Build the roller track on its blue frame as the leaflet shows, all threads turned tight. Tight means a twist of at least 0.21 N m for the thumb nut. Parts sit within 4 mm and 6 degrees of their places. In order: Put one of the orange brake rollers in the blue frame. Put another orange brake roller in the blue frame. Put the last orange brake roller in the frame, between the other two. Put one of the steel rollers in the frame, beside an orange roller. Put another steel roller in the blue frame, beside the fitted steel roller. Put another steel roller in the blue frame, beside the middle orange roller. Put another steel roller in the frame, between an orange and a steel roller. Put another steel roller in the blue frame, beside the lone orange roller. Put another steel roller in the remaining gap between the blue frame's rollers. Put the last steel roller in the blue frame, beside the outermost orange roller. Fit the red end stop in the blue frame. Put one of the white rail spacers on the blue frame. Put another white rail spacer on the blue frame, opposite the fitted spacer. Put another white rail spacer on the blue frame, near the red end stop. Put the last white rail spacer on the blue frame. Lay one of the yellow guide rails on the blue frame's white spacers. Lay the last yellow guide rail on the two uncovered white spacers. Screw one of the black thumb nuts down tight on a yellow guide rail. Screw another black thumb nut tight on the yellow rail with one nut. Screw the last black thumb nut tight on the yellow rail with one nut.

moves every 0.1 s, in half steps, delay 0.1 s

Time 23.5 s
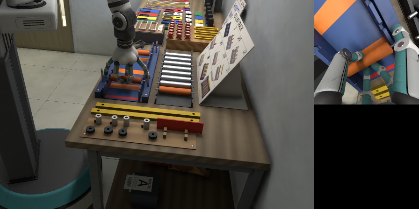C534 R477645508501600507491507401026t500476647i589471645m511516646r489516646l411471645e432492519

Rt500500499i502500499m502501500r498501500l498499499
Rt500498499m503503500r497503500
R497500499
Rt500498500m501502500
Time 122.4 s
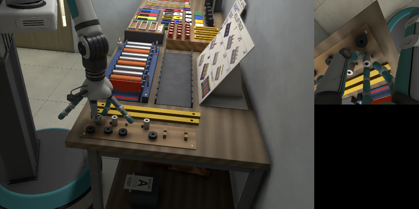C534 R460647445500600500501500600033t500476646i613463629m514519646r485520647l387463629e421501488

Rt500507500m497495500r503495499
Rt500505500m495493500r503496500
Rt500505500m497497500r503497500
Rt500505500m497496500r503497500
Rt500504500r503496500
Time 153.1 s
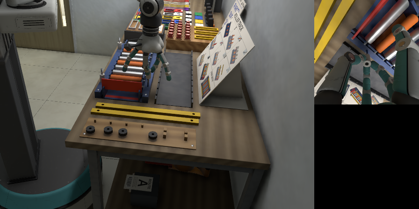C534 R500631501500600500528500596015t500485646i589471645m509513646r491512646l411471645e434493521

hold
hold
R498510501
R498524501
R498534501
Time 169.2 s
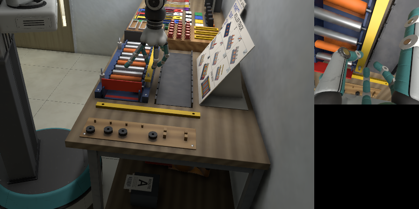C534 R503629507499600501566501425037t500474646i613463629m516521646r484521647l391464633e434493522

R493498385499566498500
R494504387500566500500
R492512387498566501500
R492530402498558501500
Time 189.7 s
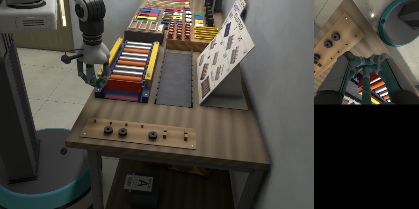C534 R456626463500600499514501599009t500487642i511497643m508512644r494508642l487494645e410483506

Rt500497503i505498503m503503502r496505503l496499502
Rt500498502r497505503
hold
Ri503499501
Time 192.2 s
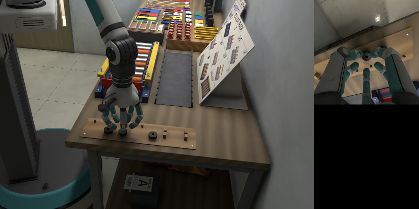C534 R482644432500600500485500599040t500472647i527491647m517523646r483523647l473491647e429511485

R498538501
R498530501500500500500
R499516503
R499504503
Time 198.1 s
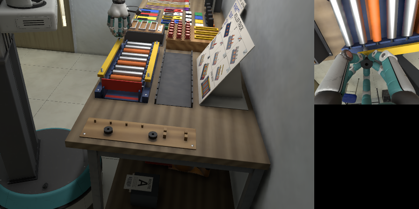C534 R461629590500600500406500465023t500481645i518494646m512516646r489516645l481494646e413481561

R499506498
R499510498
R499510498
R497510499
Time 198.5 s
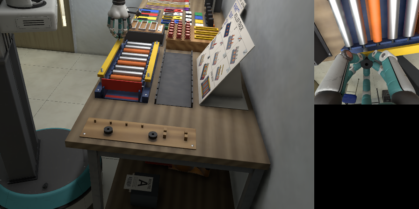C534 R461631590500600500406500465023t500481645i518494646m512516646r489516645l481494646e415482562

R499508498
R499508498
R499508498
R499506498
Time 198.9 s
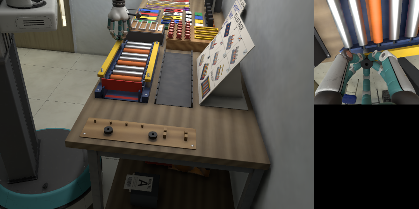C534 R461633590500600500406500465023t500481645i518494646m512516646r489516645l481494646e416483563

hold
hold
R499502496500544500500
R499500496500588500500
R497500497500606500500
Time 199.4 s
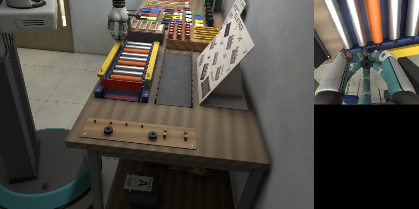C534 R461633590500600500401500485023t500481645i518494646m512516646r489516645l481494646e416483563

R497500499500608500500
R497500499500608500500i480505488m484484486r511484489l520509487
R499500498500608500500
R499500498499608498500
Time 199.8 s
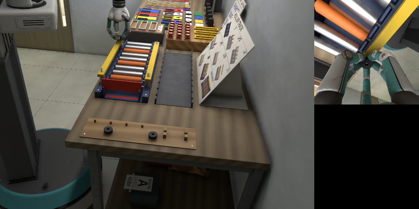C534 R461633590500600500414500551023t500481645i518494646m512516646r489516645l481494646e416483563

R499500498499608498500
R499500498502608499500
R499500498502608499500
R499500498500606500500
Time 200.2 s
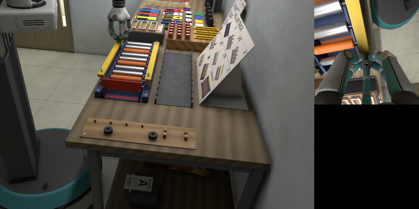C534 R461633590500600500486500599023t500481645i518494646m512516645r489516645l481494646e416483563

R499500498500606500500
R499500498500608500500
R499500498500608500500
R499500498501608497500
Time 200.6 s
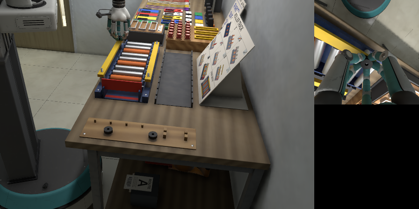C534 R461633590500600499560500580023t500481645i518494646m512516645r489516645l481494646e416483563

R499500498501608497500
R499500498500606500500
R499500498500606500500
R499500498500606500500
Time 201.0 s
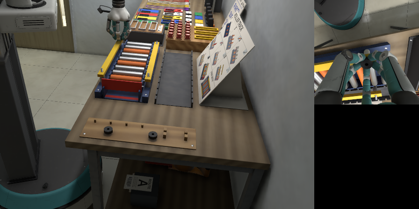C534 R461634590500600499597500523023t500481645i518494646m512516645r488515645l481494646e416483563

R499498496502608499500
R499498496502608499500
R499500496500608500500
R499498496500606500500
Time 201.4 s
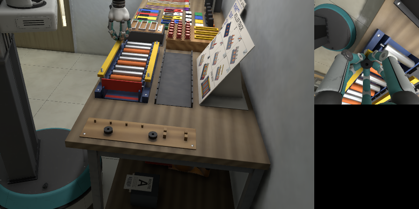C534 R461634591500600500579500439023t500481645i518494646m512516645r488515645l481494646e417483563

R499498496499606498500
R499498496499608498500
R499498496500608500500
R499498496500606500500
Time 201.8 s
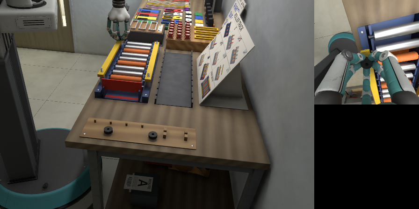C534 R461634591500600499523499403023t500481645i518494646m512516645r488515645l481494646e416483563

R499498496500606500500
R499498496499608498500
R499498496499600498500
R497498497500562500500i480504488m483484487l521510486
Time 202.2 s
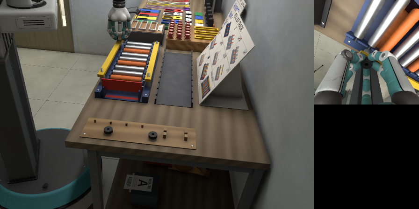C534 R461634590500600499447499415023t500481645i518494646m511516645r488515645l481493646e417483563

R497498497500524500500
hold
hold
Rt500510495i484503491m487488490r509488492l516508490
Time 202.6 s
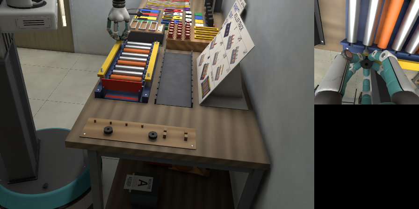C534 R461634590500600499425500434023t500481645i518494646m511516645r488515645l481494646e416483563

Rt500503498i494501497m495496497r503496497l506503497
Rt500499500i501500500m500501500r500501500l499500500
hold
Rm500501500r500501500
R499500498t500500499i500500499m500501500r500501500l500500499
Rt500497500i502499500m501502500r498502500l498500500
Rt500497500i503499500m502503500r498503500l497499500
Rt500497500i503499500r499502500l497499500
Rr499501500
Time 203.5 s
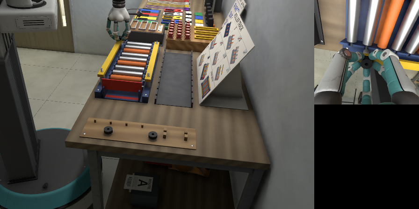C534 R461634590500600499425499433030t500477646i522493646m513519646r486518646l478492646e417483563

R499498498502492499500t500499500i502499500r499501500
R499498498500456500500t500499501i502499501r499502501
R499498498500416500500t500498501l499500501
R499498498500396500500m501501501
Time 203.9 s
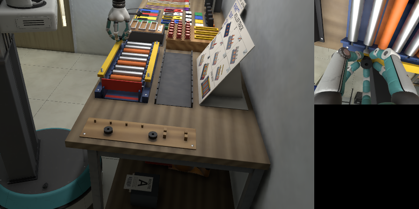C534 R461634590500600499435500424034t500475646i524492646m515521646r485520646l476492646e417483563

R499498496500394500500
R497498497500392500500
R497498499501392502500
R499498498501392502500
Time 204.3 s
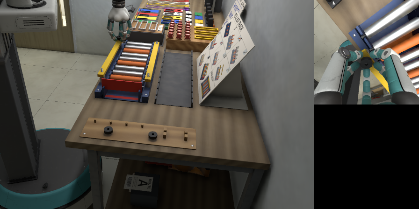C534 R461634590501600499506499400037t500473646i525492647m515521647r485521647l475492647e416483563

R499498498500392500500
R499498498500392500500
R499498498500394500500
R499498496500394500500
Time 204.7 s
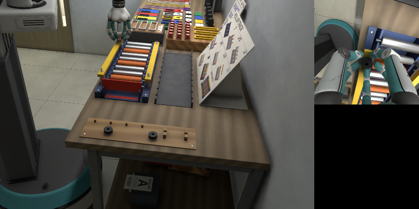C534 R461634590500600499582499443037t500473646i525492647m515521647r485521647l475492647e416483563

R499498496500392500500
R499498498500392500500
R499498498500392500500
R497500499500392500500
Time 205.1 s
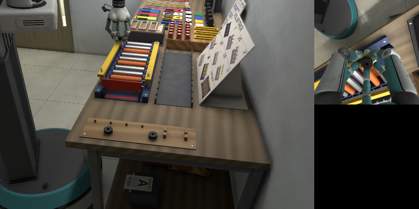C534 R461634590501600500600499508037t500473646i525492647m515521647r485521647l475492647e416483563

R497500499500392500500
R499498498498392501500
R499498498498392501500
R499498498500392500500
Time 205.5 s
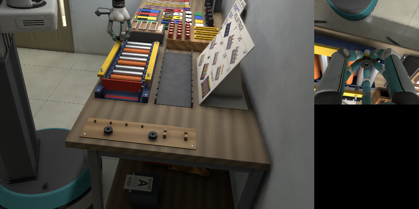C534 R461634590501600499556500583037t500473646i525492647m515521647r485521647l475492647e416483563

R499498496501394502500
R499498496500394500500
R499498498500392500500
R497498499500392500500
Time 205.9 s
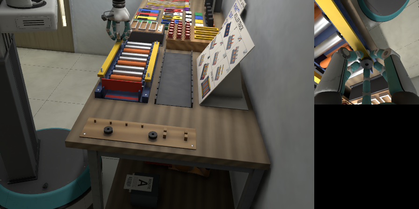C534 R461634590500600500491500600037t500473646i525492647m515521647r485521647l475492647e416483563

R497498499500392500500
R499498498500392500500
R499498498500392500500
R499498496500392500500
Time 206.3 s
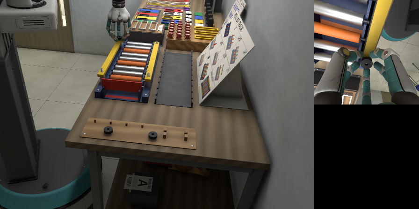C534 R461634591500600500416500555037t500473646i525492647m515521647r485521647l475492647e416483563

R499498496500392500500
R499498498500392500500
R499498498500400500500
R497500499500438500500
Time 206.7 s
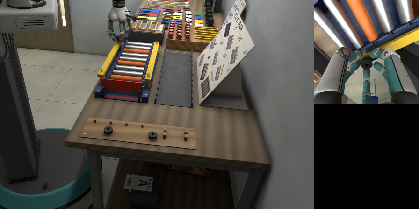C534 R461634590500600500401500488037t500473646i525492647m515521647r485521647l475492647e416483563

R497498497500476500500
R499498496
R499498498
Rt500501500i498501500m498498500r501499500l502501500
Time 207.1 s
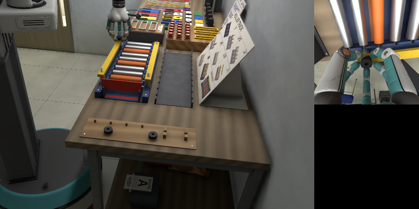C534 R461634590500600500408500461037t500473646i525492647m515521647r485521647l475492647e416483563

Rt500505500i495502500m497495500r503496500l505502500
Rm497495500l505502500
Rt500505500i495502500m496495500r503496500l506502500
Rt500505500i496501500r503496500
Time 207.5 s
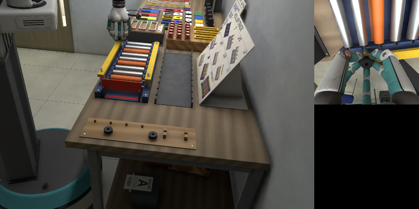C534 R461634590500600500408500461028t500478647i521493647m513517647r487518647l480493647e416483563

Rt500507496i489504494m493490493r507491494l511504494
Rt500515491i479507486m487481485r513482486l521507486
Rt500516490i477507485m486480484r514480485l523507485
R499496498500508500500t500515492i480507487m487482487r512482487l520507487
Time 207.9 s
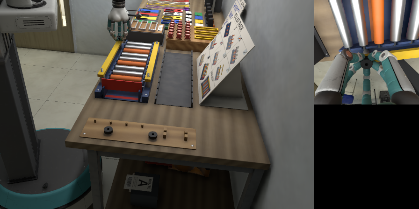C534 R461634590500600500408500461023t500480646i518494646m511516646r489516646l482494646e417483563

R499496498500544500500t500516490i477508485m486479484r513480485l523508484
R499496498500584500500t500517490i477509484r514479484l524508484
R499496498502604499500m485479484r513478484l524507484
R499496498501608497500t500517490i476510483m484478483r513477483l525506483
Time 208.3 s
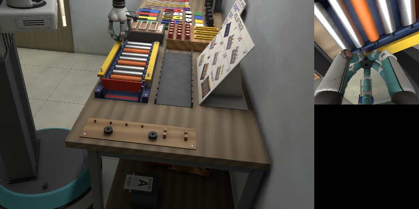C534 R461634590500600500400500501023t500480645i518493646m512515646r490517646l482495646e417483563

R499496498499608498500m483478482l526506483
R499496498500608500500
R499496498500608500500
R499496498500608500500
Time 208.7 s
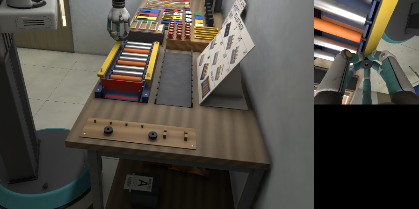C534 R461634590500600500431500572023t500480645i518493646m511515646r490516646l482495646e417483563

R499496498500608500500
R499496496502608499500t500518489i476511483m484478482r512476483l526507482
R499496496501608497500
R499496496500608500500
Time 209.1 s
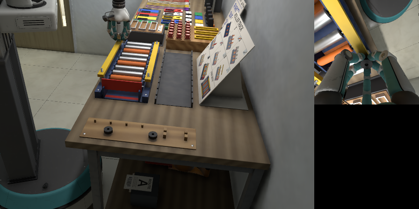C534 R461634590500600500503500600023t500480645i518494646m511515646r489516646l482494646e417483563

R499494498500608500500
R499494498500608500500
R499496496500608500500
R499494496500608500500
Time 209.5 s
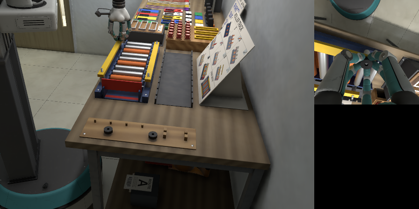C534 R461634591500600500580500560023t500480645i518494646m511515646r489516646l482494646e417483563

R499494496500608500500
R499494496499608498500i476512482r512475482l526506482
R499494496499608498500
R499494496502608499500
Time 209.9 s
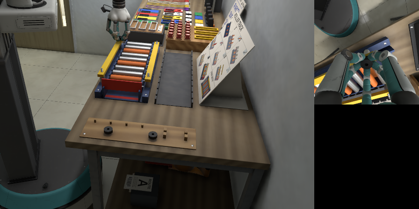C534 R461634591500600499600500495023t500480645i518494646m511515646r489516646l482494646e417483563

R499494496502608499500
R499494496500608500500t500519489m485477482r513476482l526508482
R499494496500608500500
R499494496500608500500i475510482l526509481
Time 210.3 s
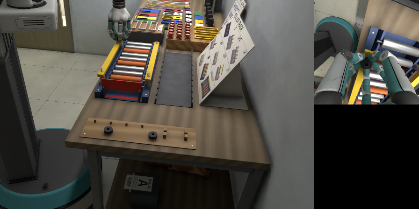C534 R461634590500600500567500425023t500480646i518495645m510516646r488515646l482493646e417483563

R497494497499608498500m486476482r514476482
R497494497499608498500
R497494499500608500500
R499494498500608500500
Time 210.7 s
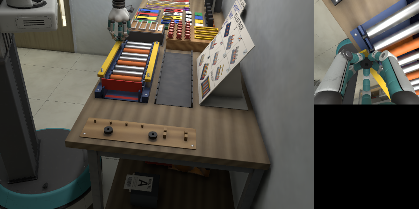C534 R461634590500600499493499400023t500480646i518494645m510515646r488515646l482493646e417483563

R499494498500608500500
R497494499501600497500
R499494498499564498500
R499494498500524500500
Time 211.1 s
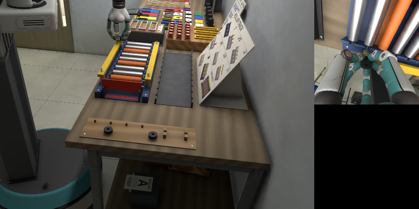C534 R461634590500600499426500433023t500480646i518494645m510515646r488516646l482494646e417483563

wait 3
Ri476510483m487476482l526510482
Rt500510495i487505493m493487492r507487492l514505492
Rt500499500i499500500m499500500r500499500l501500500
Ri501500500m500501500r500501500l500499500
